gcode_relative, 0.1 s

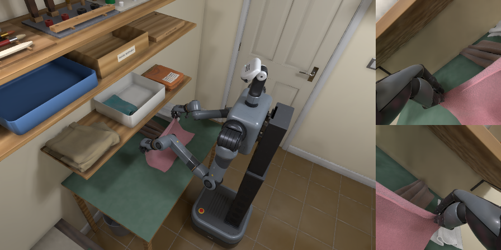R 560 -132 147, 21 -2 -98, 98 -2 21, 0, tips 17 46 123, 25 59 125, 6 60 124, -13 53 121. L 567 232 149, 20 -2 -98, -98 2 -20, 0, tips 16 -36 124, 24 -52 126, 6 -51 126, -13 -48 121. Base. Camera -58 998 1365, 29 -64 -71, -88 -47 7

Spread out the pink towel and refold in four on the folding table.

T1 G91 G1 X2.4 Y0.4 Z-7.1
T2 G91 G1 X3.6 Y0.2 Z-7.2
